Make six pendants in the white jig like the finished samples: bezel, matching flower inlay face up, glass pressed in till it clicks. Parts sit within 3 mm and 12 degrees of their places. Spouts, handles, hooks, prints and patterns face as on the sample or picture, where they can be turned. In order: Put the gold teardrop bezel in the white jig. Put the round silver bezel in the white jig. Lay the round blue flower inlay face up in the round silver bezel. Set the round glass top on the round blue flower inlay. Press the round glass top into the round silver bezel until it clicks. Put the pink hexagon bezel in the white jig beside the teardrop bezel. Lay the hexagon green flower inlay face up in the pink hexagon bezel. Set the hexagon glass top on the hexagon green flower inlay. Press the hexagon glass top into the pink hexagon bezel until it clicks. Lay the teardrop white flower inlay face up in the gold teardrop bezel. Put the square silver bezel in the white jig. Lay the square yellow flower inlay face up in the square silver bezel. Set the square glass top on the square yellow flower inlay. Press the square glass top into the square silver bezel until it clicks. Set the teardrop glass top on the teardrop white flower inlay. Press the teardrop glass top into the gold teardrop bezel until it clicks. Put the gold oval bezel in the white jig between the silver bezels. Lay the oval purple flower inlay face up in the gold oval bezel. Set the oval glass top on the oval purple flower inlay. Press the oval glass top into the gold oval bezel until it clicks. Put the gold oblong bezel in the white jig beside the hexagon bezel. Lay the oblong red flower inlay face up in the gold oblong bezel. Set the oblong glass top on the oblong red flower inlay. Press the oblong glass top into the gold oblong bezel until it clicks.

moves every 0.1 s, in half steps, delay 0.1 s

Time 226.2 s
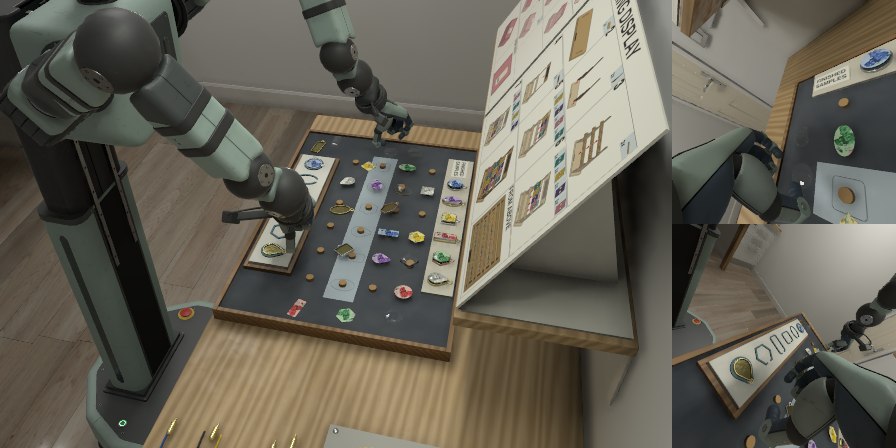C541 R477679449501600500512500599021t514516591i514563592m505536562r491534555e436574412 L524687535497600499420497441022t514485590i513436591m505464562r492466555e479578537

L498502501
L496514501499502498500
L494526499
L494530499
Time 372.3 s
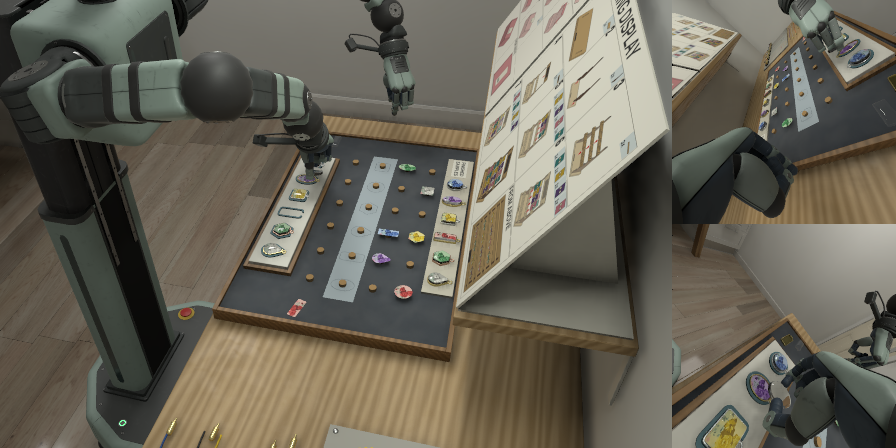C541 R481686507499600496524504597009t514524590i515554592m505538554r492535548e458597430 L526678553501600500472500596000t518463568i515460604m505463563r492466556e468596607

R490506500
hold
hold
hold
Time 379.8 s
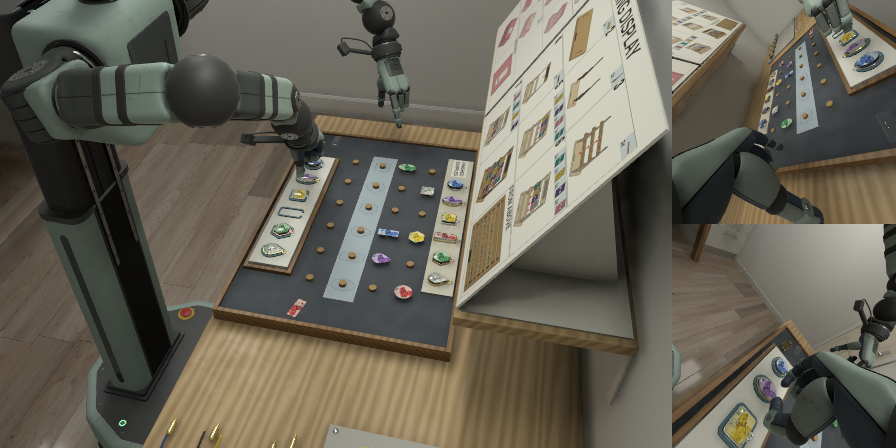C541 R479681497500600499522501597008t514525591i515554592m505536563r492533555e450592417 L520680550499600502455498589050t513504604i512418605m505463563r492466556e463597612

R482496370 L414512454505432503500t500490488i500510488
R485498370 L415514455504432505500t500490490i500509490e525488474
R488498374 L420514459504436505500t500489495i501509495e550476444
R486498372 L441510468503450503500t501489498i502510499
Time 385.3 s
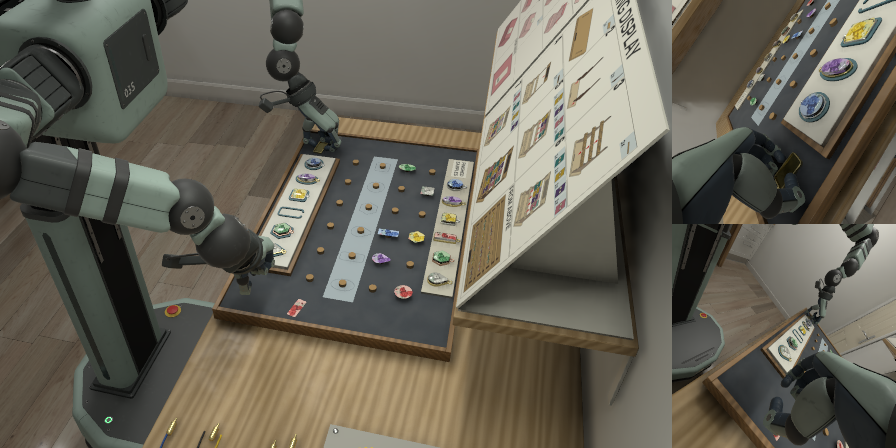C541 R461679425500600500521500598008t514525591i515554592m505536563r492533555e401592389 L485694541493600504408492539007t514474591i515446591m505463562r492466556e465598602

Lt500498500
Lt500501500i500501500
Lt500499498i500503498m500500498r500500498
Lm500500497
Lt500497499i500504499r500500497
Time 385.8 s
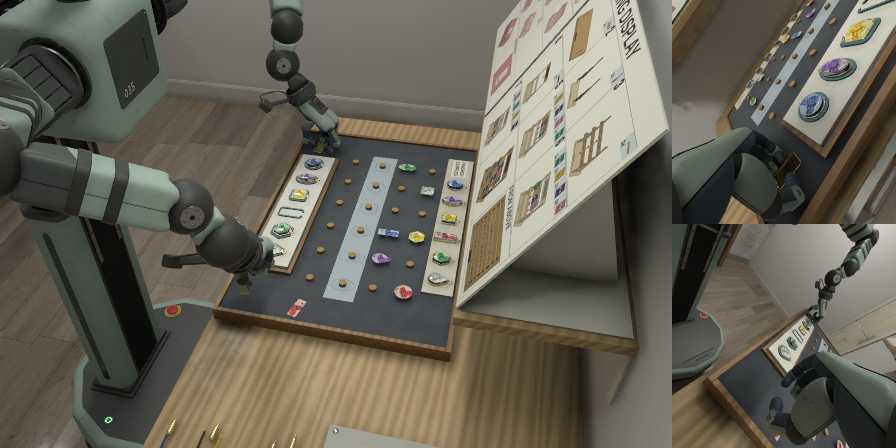C541 R461679425500600500521500598008t514525591i515554592m505536563r492533555e401592389 L485694541493600504408492539007t514475590i515447591m505463561r492466554e465598602

Lm500500497
Lm500500497r500500498
Lr500500498
Lm500500497r500500498
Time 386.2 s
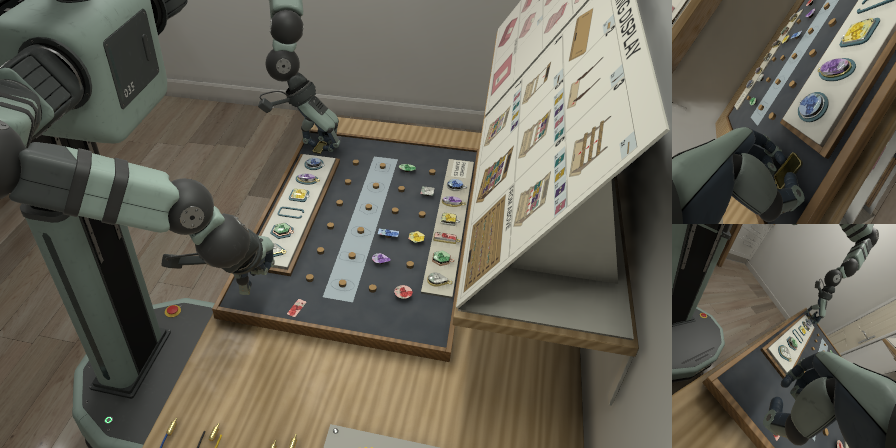C541 R461679425500600500521500598008t514525591i515554592m505536563r492533555e401592389 L485694541493600504408492539007t514475590i515447591m505463557r492466551e465598602

hold
L497500502m500500498r500499498
L497498502
L497496502
L497492502
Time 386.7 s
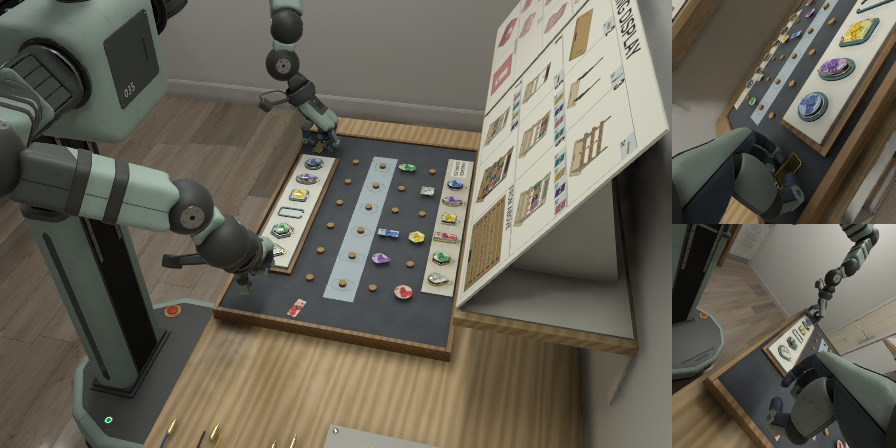C541 R461679425500600500521500598008t514525591i515554592m505536563r492533555e401592389 L485694541492600505409491540007t514475590i515447591m505463555r492465549e465598602

L498482501t501496499i501504499m500499499r500499499
L499470498
L496464488500508500500
L492464471500520500500
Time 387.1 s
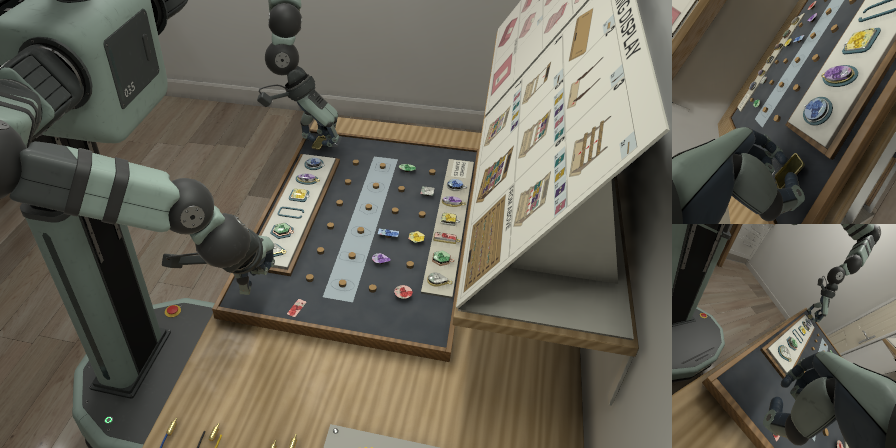C541 R461679425500600500521500598008t514525591i515554592m505536563r492533555e401592389 L485689540493600504409491541007t515475591i515447592m505462554r492464548e464594602

L487474442500540500500
L481484415500558500500e525494460
L479492402500568500500e532502447
L478496398500570500500e534502437
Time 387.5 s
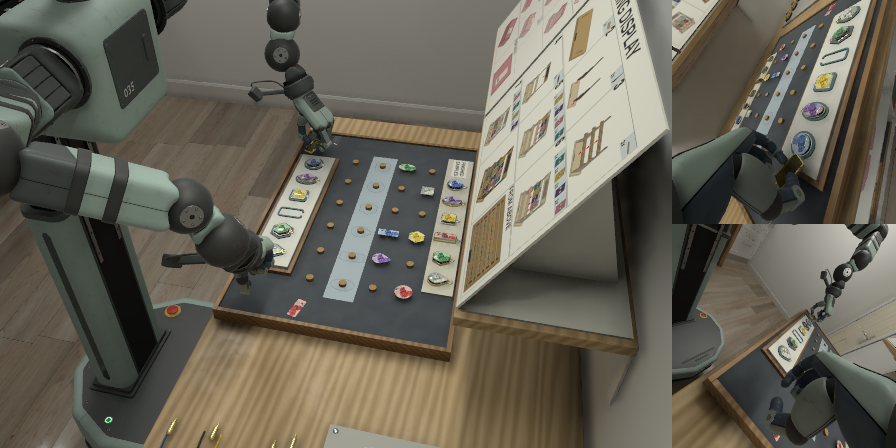C541 R461679425500600500521500598008t514525591i515554592m505536563r492533555e401592389 L482685525495600507430491571007t515475591i515447592m505462554r492464548e468592595

L478498395500570500500e537506427
L476498396498570501500e533506423
L476498396498572501500
L478500398499572498500
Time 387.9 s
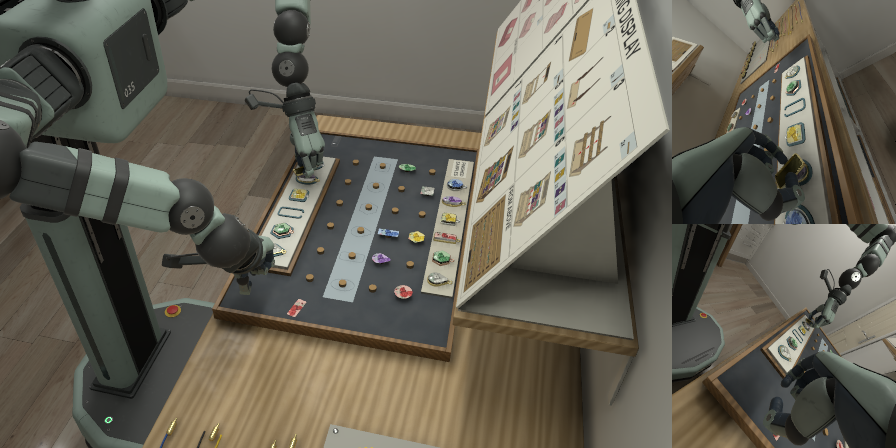C541 R461679425500600500521500598008t514525591i515554592m505536563r492533555e401592389 L477685503498600510474490596007t515475591i515447592m505462554r492464548e475592578

L477502401499570498500
L478504408498564501500
L484506431498548501500
L489506457499530498500
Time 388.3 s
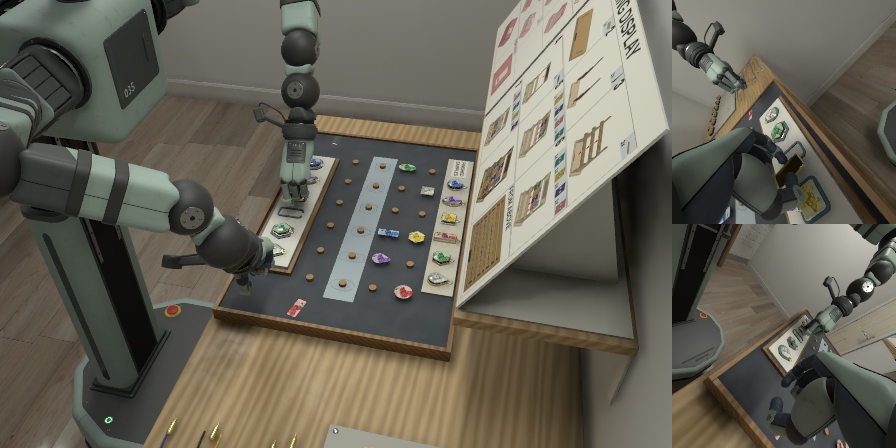C541 R461679424500600500521500598008t514525591i515554592m505536563r492533555e401592389 L474686484502600509518490598007t515475591i515447592m505462554r492464548e478593559

L495506484499514498500
hold
hold
L500500503
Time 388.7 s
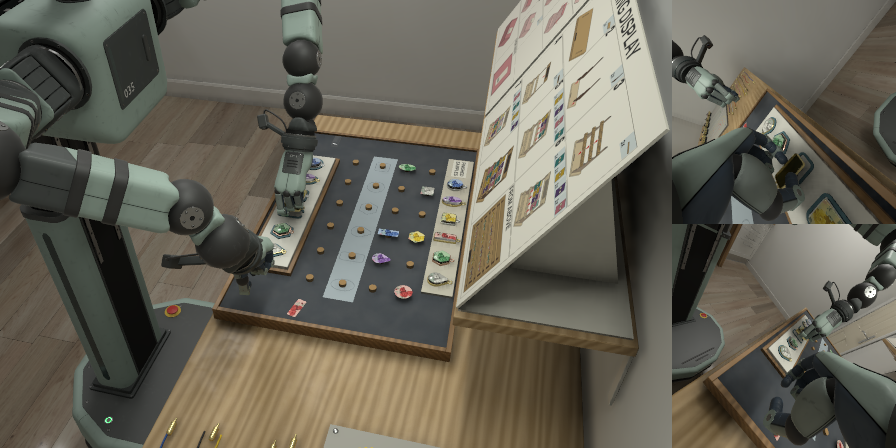C541 R461679425500600500521500598008t514525591i515554592m505536563r492533555e401592389 L473687482504600509524491597007t515475591i515447592m505462554r492464548e478594557

L498500501
hold
L497500502500500503500
L498506504497504510500
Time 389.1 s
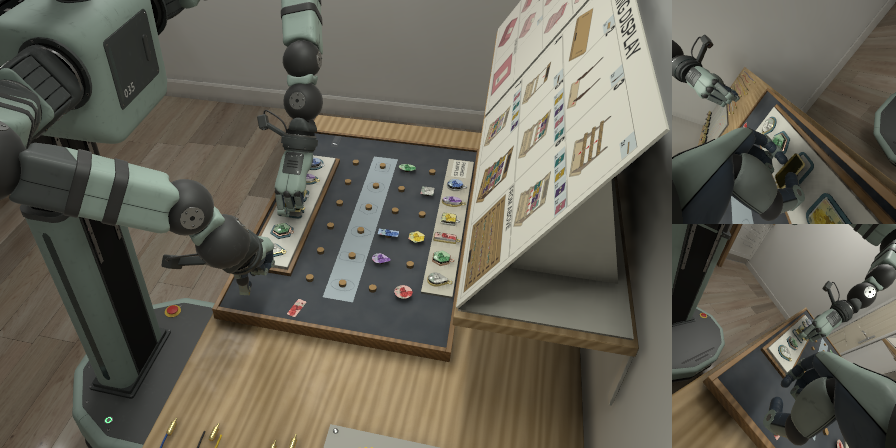C541 R461679424500600500521500598008t514525591i515554592m505536563r492533555e401592389 L473687481503600509524491597007t515475591i515447592m505462554r492464548e478594556

L498512504497508515500
L500514503497506512500
L498508501i500503499
L498502501t500499500i500501500
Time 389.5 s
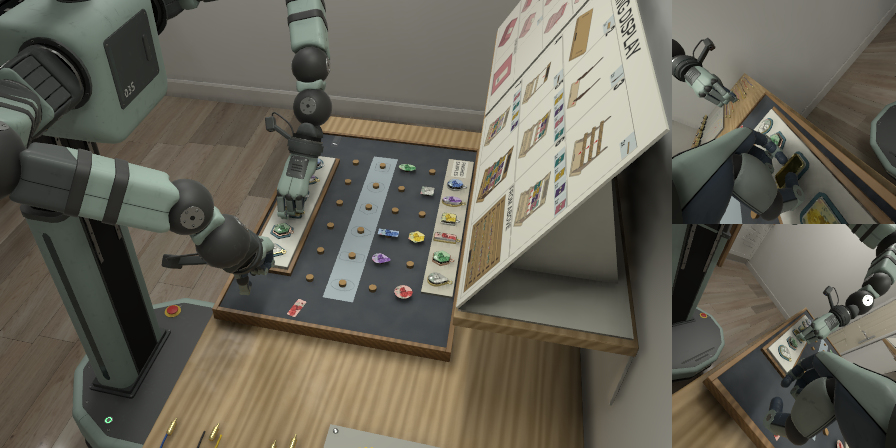C541 R461679424500600500521500598008t514525591i515554592m505536563r492533555e401592389 L473690481495600507528495596007t515475591i515447592m505462554r492464548e479598557

L497500502t500501500i500499500
hold
Lt500502500i500498500
Lt500503500i500496500m500501502r500501502
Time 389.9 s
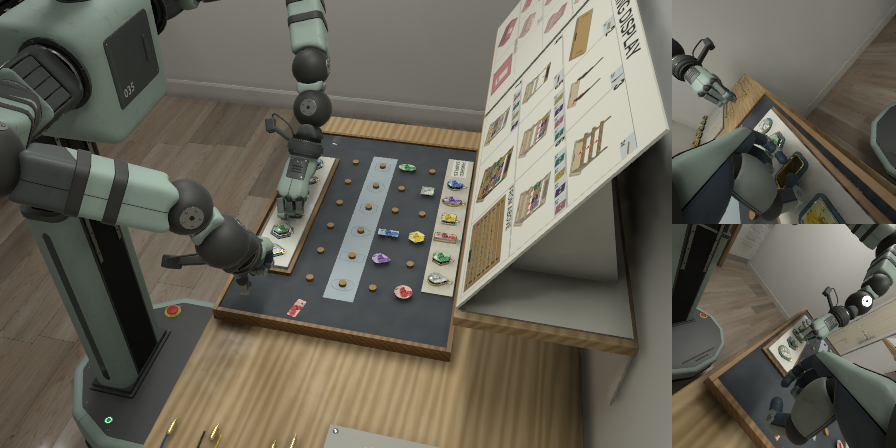C541 R461679424500600500521500598008t514525591i515554592m505536563r492533555e401592389 L473690481495600507528495596009t515476591i515446592m505462554r492464548e479598557

Lm500501505r500501504
Li499498500m500500505r500501505
Lm500500505r500501504
Lm500500504r500501503
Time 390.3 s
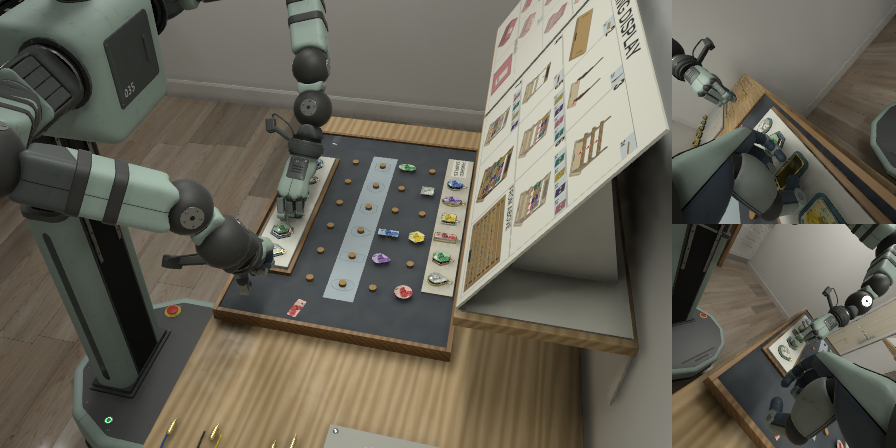C541 R461679424500600500521500598008t514525591i515554592m505536563r492533555e401592389 L473690481495600507528494596012t515478591i514443592m505463559r492466553e479598557

hold
hold
Lr500500501
hold
L498498504
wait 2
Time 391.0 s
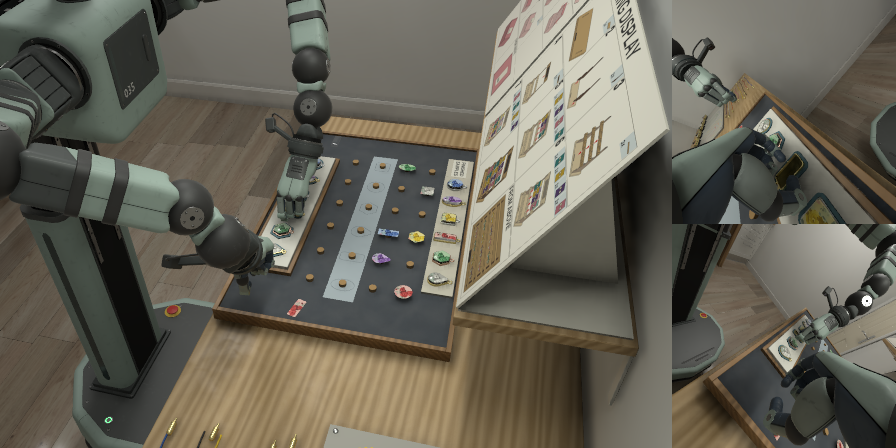C541 R461679424500600500521500598008t514525591i515554592m505536563r492533555e401592389 L473690482495600507528494596012t515478591i514443592m505463562r492466555e479598557

hold
R501500502500510500500 L500484503
R506500501500524500500t500499500i500501500 L501468504e497488510
R511502501500544500500 L505460516
R520504502499562498500 L512462534
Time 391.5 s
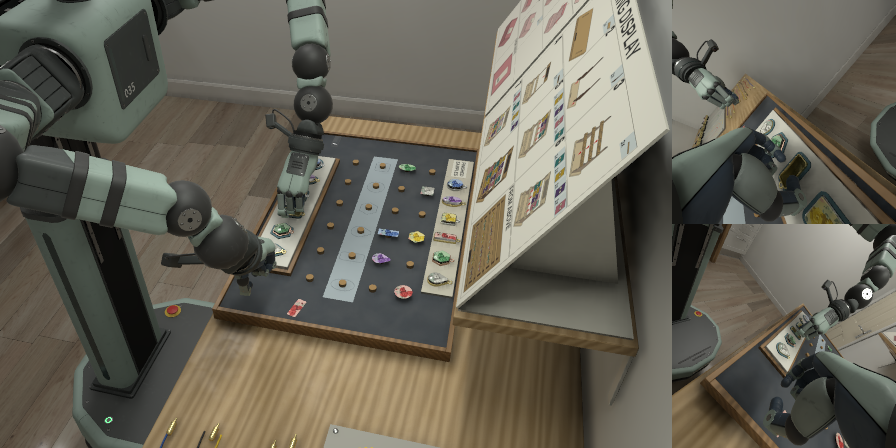C541 R462680424500600500532500595008t514524591i515554592m505536563r492533555e398594387 L473686482495600507528495596012t515478591i514443592m505463562r492466555e478595560

R522506503499574498500 L529468566497500500500
R522506503502580499500 L543478593496500498500
R525506503502580499500 L551486610495500497500
R525506503500580500500 L555492615496500495500e478496589
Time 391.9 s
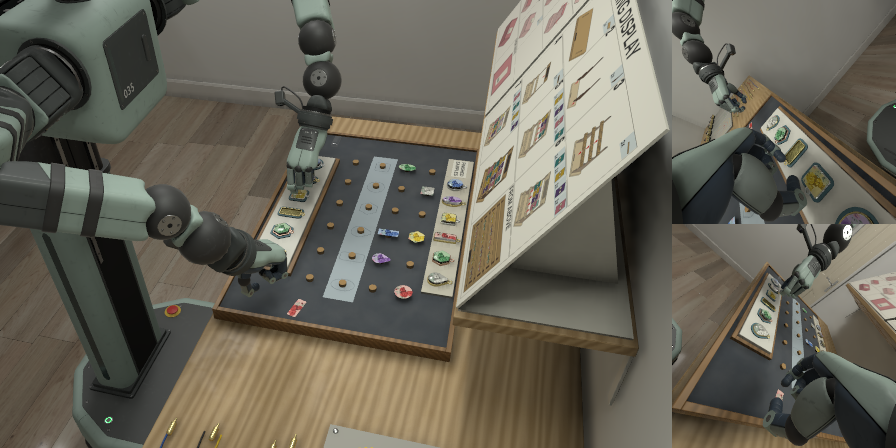C541 R466681424500600500576500565009t514524591i515555592m505536563r492533555e392598385 L480680496496600505528496596012t515478591i514443592m505463562r492466555e475591576

R524508501500580500500 L555494615496502495500e475502584
R523508500500580500500 L555496615
R524508501499580498500 L554494610496500498500
R526506500499580498500e583478531 L551494603496500498500
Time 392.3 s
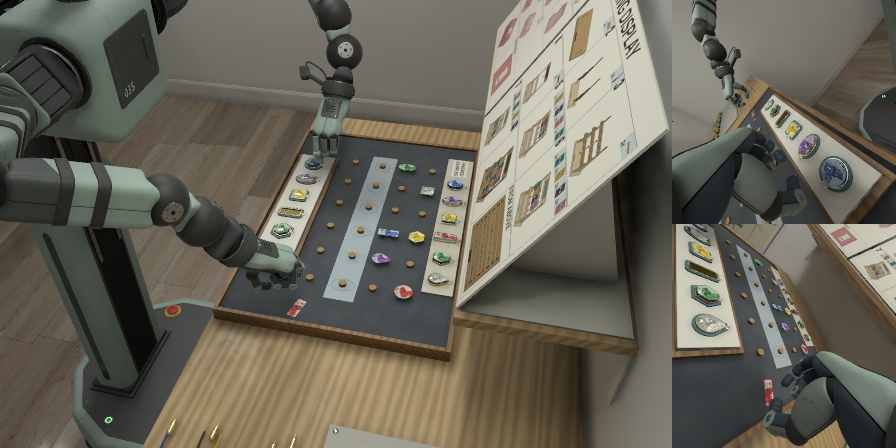C541 R472683424499600500599501514009t514524591i515555592m505536563r492533555e400596387 L492679520499600502529498596012t515478591i514443592m505463562r492466555e469591592

R524510501500578500500 L536496578498500497500
R523514500500572500500 L523498551
R517516499502556499500 L509498524
R510516500500536497500
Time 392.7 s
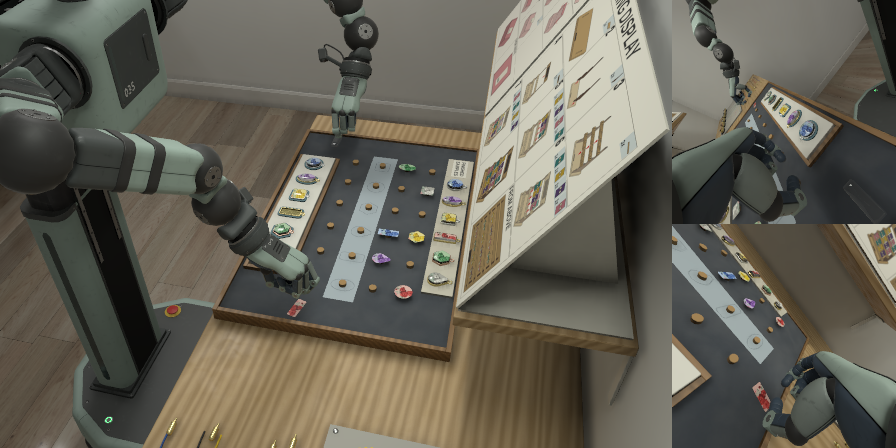C541 R477686424499600499593501463009t514524591i515555592m505536563r492533555e419592397 L499678534500600500529500596012t515478591i514443592m505463562r492466555e466590597

R502512499500518500500
R499506498
R497502500
hold
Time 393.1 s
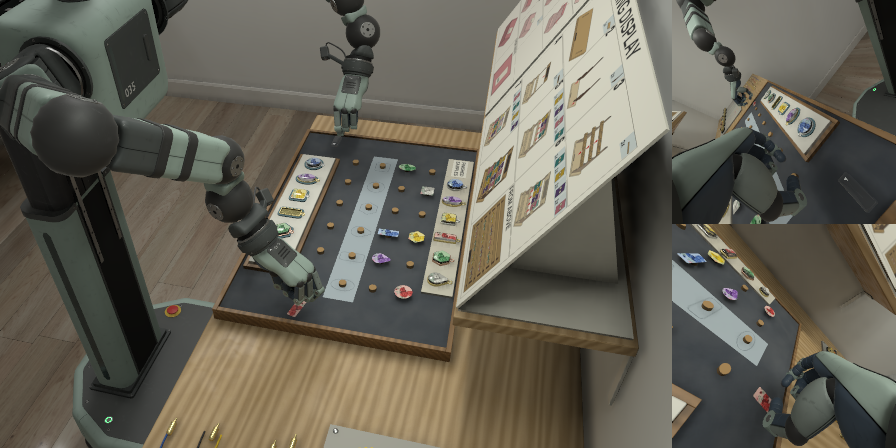C541 R478688424499600499588500452009t514524591i515555592m505536563r492533555e423593399 L499678534500600500529499596012t515478591i514443592m505463562r492466555e466590597

hold
hold
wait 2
L498498497
hold
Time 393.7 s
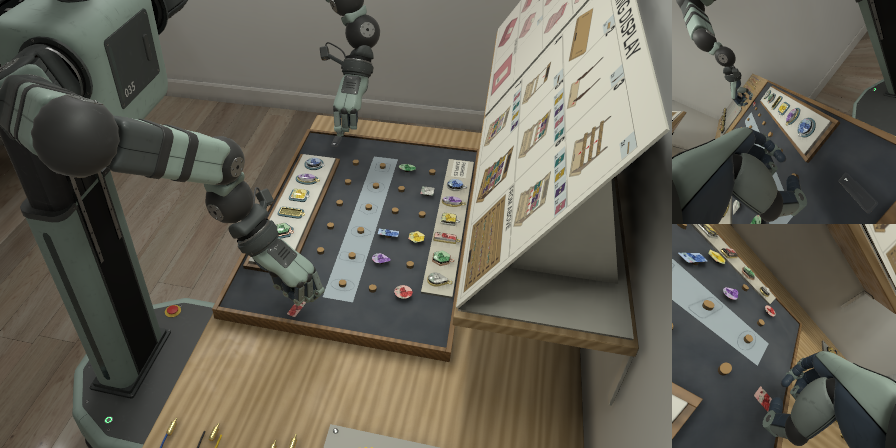C541 R478688424499600499588501452009t514524591i515555592m505536563r492533555e423593400 L499678534500600501529499596012t515478591i514443592m505463562r492466555e466590597

hold
L498500501
hold
R497508500
R496522498502502499500
R493532498
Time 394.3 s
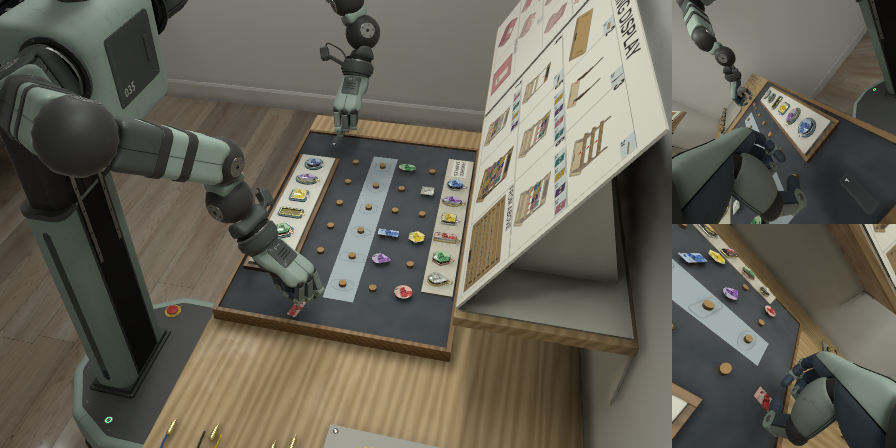C541 R478689424499600499588500452009t514524591i515555592m505536563r492533555e423594399 L499678534500600501529499596012t515478591i514443592m505463562r492466555e466590597

R494530499
R497522500
R498514501
R497506500
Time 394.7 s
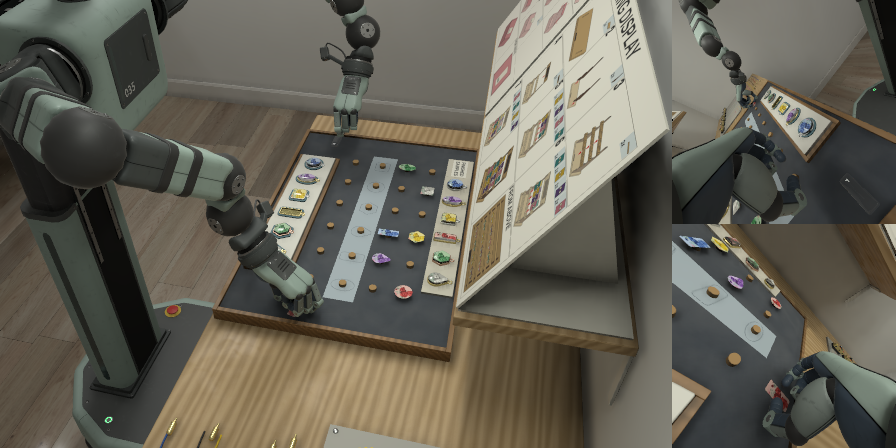C541 R477695423499600500588500452009t514524591i515555591m505536563r492533555e425597399 L499678534500600501529499596012t515478591i514443592m505463562r492466555e466590597

Ri499501500
R497504500
Rt500502500i500499500
Rt500501500i500500501
Rt500503500i500498500m500500499
Rt500503499i500497499m500500497r500500498
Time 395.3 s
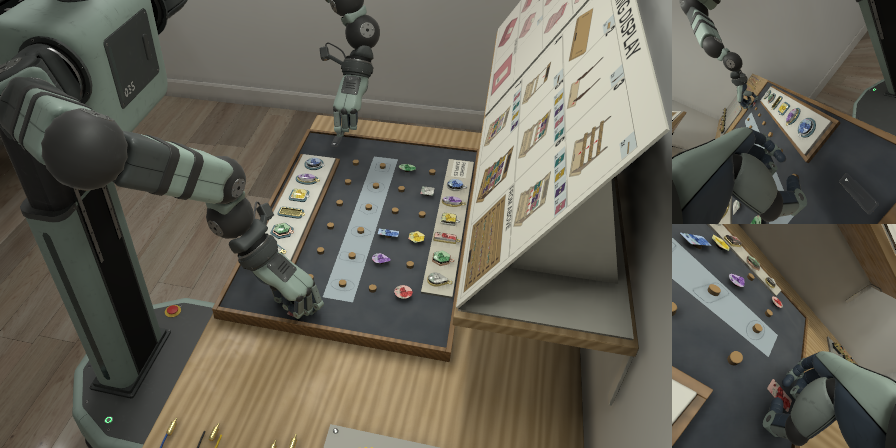C541 R477695423500600500588500452008t514525590i515555591m505536562r492533555e425597399 L499678534500600500529499596012t515478591i514443592m505463562r492466555e466590597

hold
Rm500500497r500500497
Rt501502500m500500497
Rr500500498
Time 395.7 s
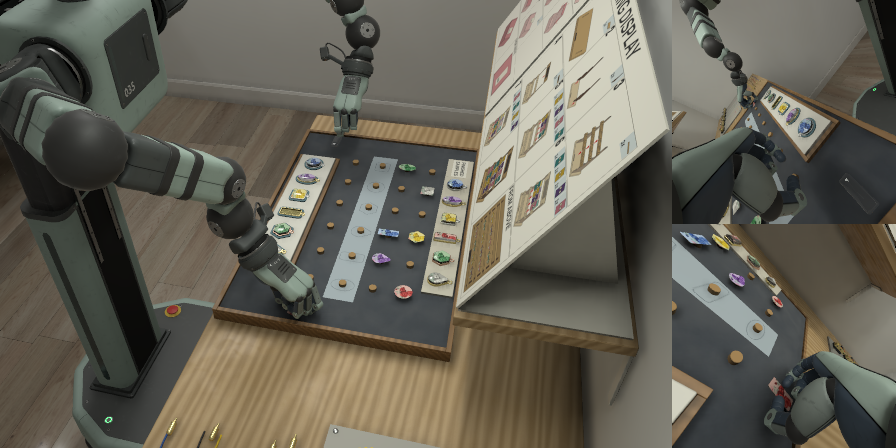C541 R477695423500600500588500452005t514527589i515552590m505537559r492533552e425598399 L499678534500600501529499596012t515478591i514443592m505463562r492466555e466590597

Rt501502500i500499500m500500497r500500498
hold
Ri500498500r500501498
Rm500501499
R498500501t500502500
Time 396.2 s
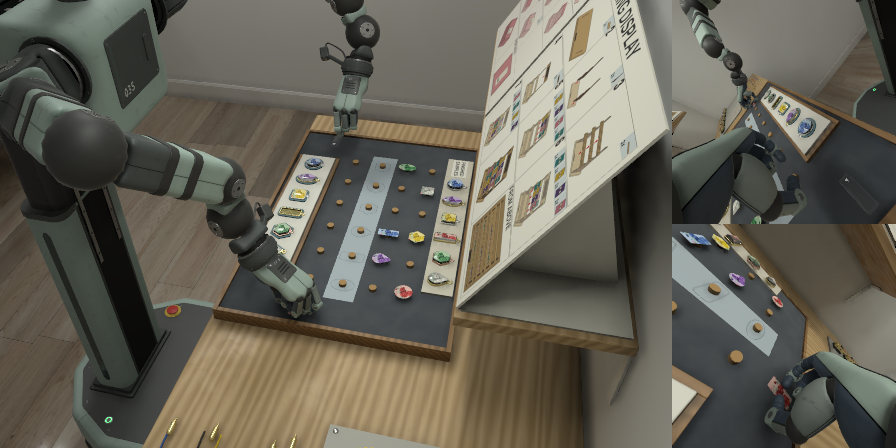C541 R477695423500600500588500452005t514527590i515552590m505537555r492534549e425597399 L499678534500600501529499596012t515478591i514443592m505463562r492466555e466590597

Rr500501499
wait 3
R497498500
hold
R498496501t500503499
R498496501i500497500
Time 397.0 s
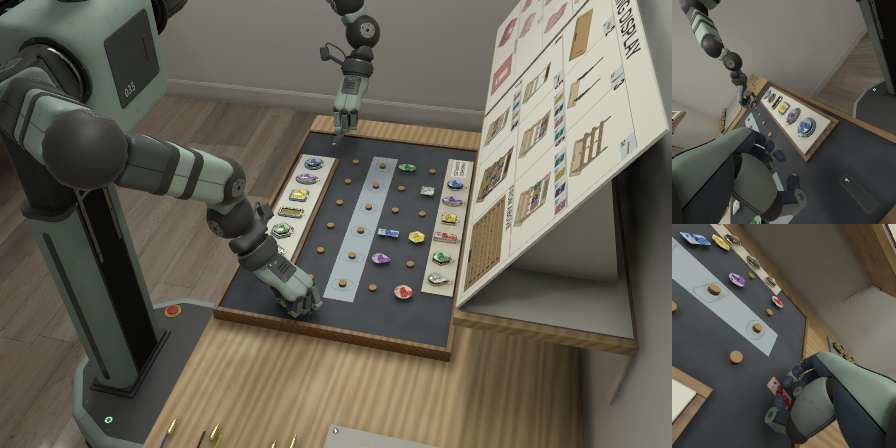C541 R477695423499600500588500452005t514528590i515552591m505538555r492535549e425597399 L499678534500600501529499596012t515478591i514443592m505463562r492466555e466590597

R498494501t501503499
R497490500
R497478500i501496498
R498468501499498498500e490486497
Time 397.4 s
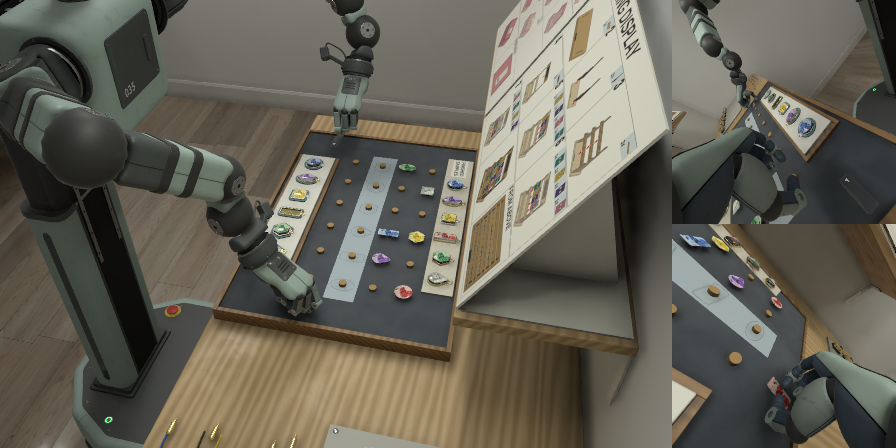C541 R477694423500600500587500452004t515528590i515552592m505538555r492535549e424596399 L499678534500600501529499596012t515478591i514443592m505463562r492466555e466590597

R496462511500490500500e485484494
R494462525500478500500e481484492
R492470547500458500500e477490487
R491482569500438500500e474500483
